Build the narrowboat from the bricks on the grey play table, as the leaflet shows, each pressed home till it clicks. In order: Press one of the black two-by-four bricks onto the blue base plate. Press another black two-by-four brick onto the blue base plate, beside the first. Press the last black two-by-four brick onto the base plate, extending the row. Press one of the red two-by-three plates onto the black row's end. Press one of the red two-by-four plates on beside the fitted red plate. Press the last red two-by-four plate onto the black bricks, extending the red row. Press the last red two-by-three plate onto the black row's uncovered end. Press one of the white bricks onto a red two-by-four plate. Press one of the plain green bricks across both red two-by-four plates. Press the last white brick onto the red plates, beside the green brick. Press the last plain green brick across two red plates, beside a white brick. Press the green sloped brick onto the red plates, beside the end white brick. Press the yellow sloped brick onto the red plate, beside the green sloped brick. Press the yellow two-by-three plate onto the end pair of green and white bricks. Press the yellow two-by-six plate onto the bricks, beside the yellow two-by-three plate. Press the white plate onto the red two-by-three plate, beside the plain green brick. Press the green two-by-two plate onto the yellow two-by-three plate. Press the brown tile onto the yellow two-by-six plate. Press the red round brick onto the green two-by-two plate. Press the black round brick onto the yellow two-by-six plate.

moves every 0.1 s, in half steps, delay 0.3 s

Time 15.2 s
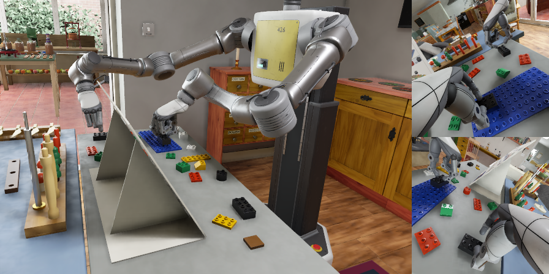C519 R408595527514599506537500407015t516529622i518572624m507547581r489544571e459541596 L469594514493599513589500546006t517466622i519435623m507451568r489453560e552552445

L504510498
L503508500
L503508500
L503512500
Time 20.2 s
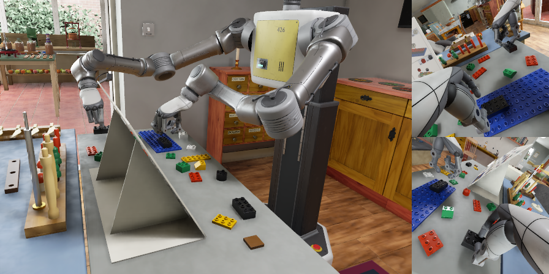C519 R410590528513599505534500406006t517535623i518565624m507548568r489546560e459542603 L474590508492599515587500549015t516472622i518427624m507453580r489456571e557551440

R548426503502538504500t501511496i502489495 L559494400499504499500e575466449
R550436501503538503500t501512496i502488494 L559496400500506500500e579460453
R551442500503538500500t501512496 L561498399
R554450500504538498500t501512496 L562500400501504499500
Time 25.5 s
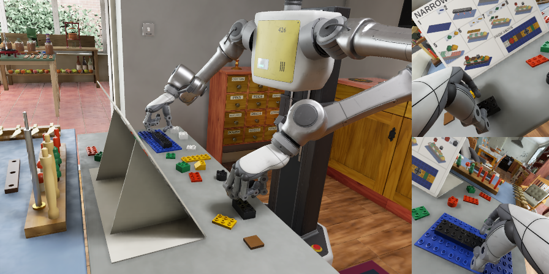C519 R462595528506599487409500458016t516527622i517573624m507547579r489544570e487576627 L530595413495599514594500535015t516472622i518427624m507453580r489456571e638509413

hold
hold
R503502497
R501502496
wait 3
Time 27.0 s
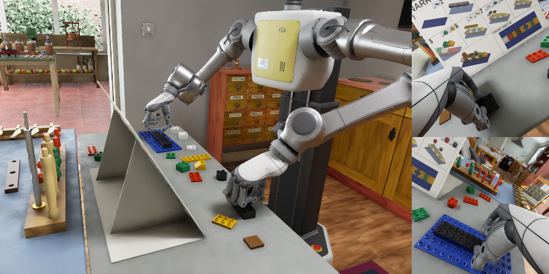C519 R462594528506599487409500458015t516529622i517573624m507546580r489544571e486575627 L529599413495599514594500534008t517467622i518432624m507453580r489456571e637512413

Lt500495498i501505497m500500499r500500499
Lt501491496i502509495m500500496r500500497
Lt501488495i502512494
Lt501491497i501509496m500500496r500500497
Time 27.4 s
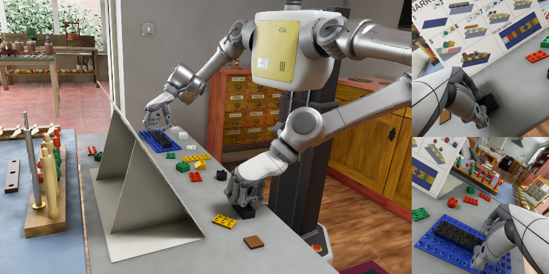C519 R462594528506599487409500458015t516529622i517573624m507546580r489544571e486575627 L529599413495599514594500534005t517465623i518434625m507453580r489456571e637512413

R500498500500498500500 L503496500t501494498i501506498m500500497r500500497
R495490503500494500500 L503480500m500500497r500500497
R486488506500486500500 L496464507m500500497r500500497
R475490510500478500500 L487454523m500500497r500499497
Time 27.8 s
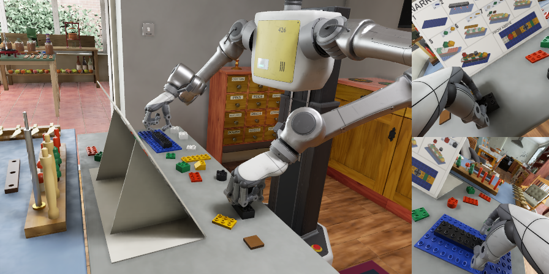C519 R462594528506599487409500458015t516529622i517573624m507546580r489544571e486575627 L529599413495599514594500534005t517465622i518434624m507453575r489456568e637512413

R467492513500470500500 L474452547500498500500e477490493
R463494515500466500500 L463454569m500499497r500499498e465504491
R460496518499464499500 L455462583500498500500t501493498i501508497r500499498e451524489
R457498518499464499500 L450470589500498500500t501491497i502509496m500499498e436540488
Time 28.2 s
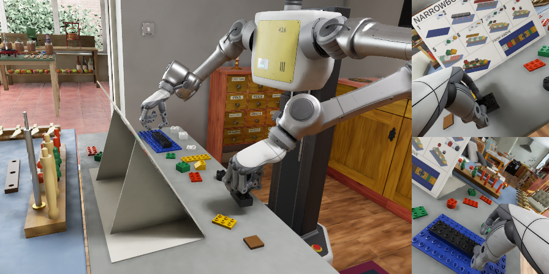C519 R458592530508599488415500447015t516529622i517573624m507546580r489544571e483572630 L527591416495599514594500534005t517465622i519434624m507453571r489456564e637508413

R457498518497462500500 L447476592500498500500t501490497i502510495r500499498e421550489
R457500518499462501500 L449482594501498501500t501489497i502511495e410554493
R457502518500464500500 L447486595501498501500t501488496i502512494m500500499e399558496
R458502517500464500500 L447488595500498500500t501487495i502513494e387558501
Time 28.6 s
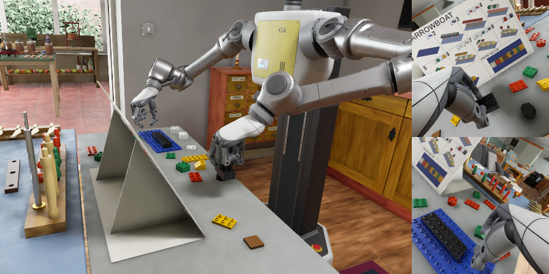C519 R449591534511599490432501427015t516529622i517573624m507546580r489544571e478561640 L517583434495599513593500536005t517465622i519434624m507452569r489454561e630511411

R458504517499464499500 L447490595500498500500t501487495e377560509
R460506518499464499500 L447492595500498500500t501487495e373558516
R460508518500464500500 L447494595501498501500e367554526
R458508517500464500500 L449496596501498501500e363550536
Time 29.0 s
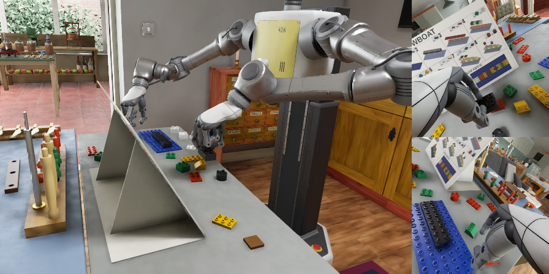C519 R440592538513599494454500411015t516529622i517573624m507546580r489544571e473550645 L506580454494599513593500538005t517465623i518434624m507452568r489454560e615521410

R463512515500466500500 L449498596500498500500e358542545
R470514513500470500500 L447500595500498500500t501487495
R478520510500478500500 L447500595500496500500t501487495
R488522505499488501500 L449502594t501487495
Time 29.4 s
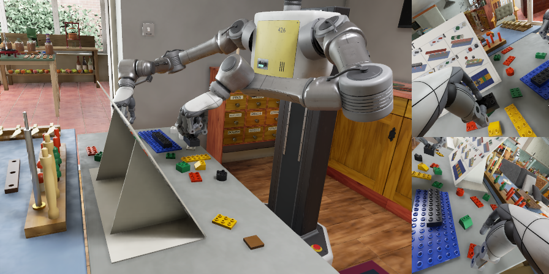C519 R431594542515599497479500402015t516529622i517573624m507546580r489544571e468541645 L494578474494599514592500539005t517464623i518434624m507452568r489454560e593532414

R497520503500494500500 L449504594t501487495e374524578
L447506595500498503500t501487496e379516585
R504502498501500501500 L449508596t501487496e385514593
R504500498 L449510596500498500500t501487495e394514598
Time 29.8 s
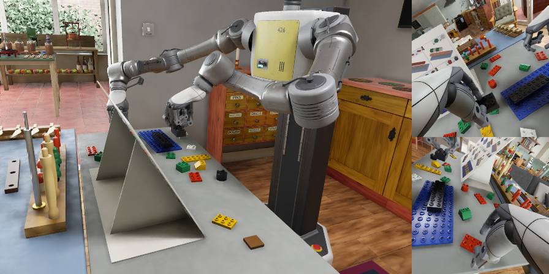C519 R426598544515599498492500400015t516529622i517573624m507546580r489544571e466540641 L482578495494599513591500541005t517464623i518434624m507452568r489454560e569539425

L449512594500496500500t501487495e403512603
L449514594t501487495e410508607
L449520594t501487495e420506608
L449524594501498501500t501487495e427506612
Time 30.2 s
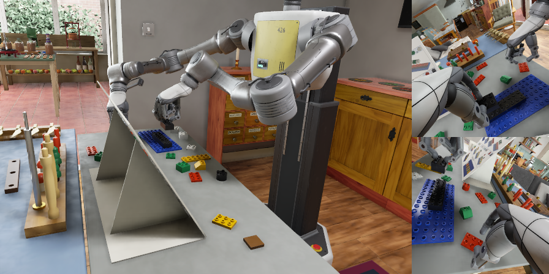C519 R426598544515599499493500400015t516529622i517573624m507546580r489544571e466541641 L471580515494599513590500543005t517464623i518434624m507452568r489454560e550543440

L454530585501496501500t501487495e441506605
L462536570t501487495
L473536548t501487495
L489534525t501487495
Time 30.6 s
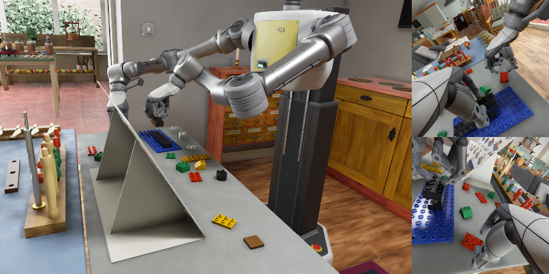C519 R426599544515599499493500400015t516529622i517573624m507546580r489544571e466540641 L460584535494599513589499545005t517464623i518434624m507452568r489454560e535545459

L498526506t501487495
L501514499t501489496i502511495
L501506499t500493497i501508496r500499500
R503500500 Lt500494498i501506497
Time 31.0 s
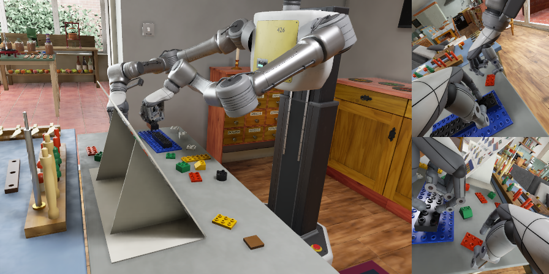C519 R426599544515599499493500400015t516529622i517573624m507546580r489544571e466540641 L454591544494599513589499545005t517464623i518434624m507452568r489454560e530547471

Lt500494498
Lt500494498m500500501r500501501
hold
hold
